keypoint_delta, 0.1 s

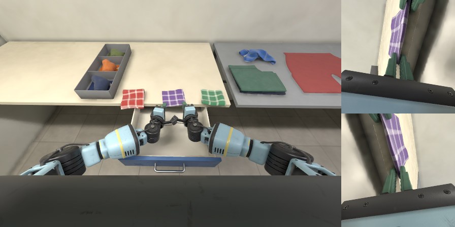R 76 547 460, -16 25 95, 0 -97 26, 11. L -34 548 453, 23 23 94, -1 97 -24, 9. Base. Head 0 54. Camera 1352, 0 81 59, 100 0 0

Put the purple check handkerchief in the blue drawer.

R499500500502495501502505499 L500499498500495501500505499 B500500500
